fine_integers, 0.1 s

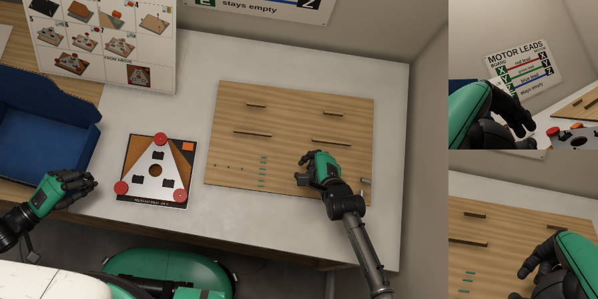R 426 -395 106, 9 43 -90, 97 -24 -2, 9, tips 15 29 124, 16 63 125, 6 44 74, -9 40 66, -21 39 59. L 316 121 135, 47 -61 -64, -62 29 -73, 6, tips 15 -36 124, 24 -57 126, 6 -57 125, -10 -40 66, -21 -39 60. Base. Camera 124 -239 1146, 30 4 -95, 12 -99 0
42630,-39465,10648,-22093,-17191,-4949,913,1511,2945,12351,1558,6348,12464,605,4369,7433,-935,4024,6563,-2086,3887,5939,31558,12060,13472,-12708,24047,-12522,567,1529,-3624,12422,2375,-5680,12567,626,-5701,12538,-994,-4006,6628,-2090,-3929,5996,0,0,0

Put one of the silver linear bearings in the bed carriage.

42790,-43268,8281,-22953,-16919,-4526,1319,1452,2677,12425,1499,6685,12528,597,4380,7500,-918,4026,6588,-2060,3892,5955,31576,12043,13492,-12709,24045,-12524,583,1529,-3614,12423,2377,-5683,12569,626,-5718,12546,-940,-4010,6593,-2062,-3930,6000,0,-18,-1
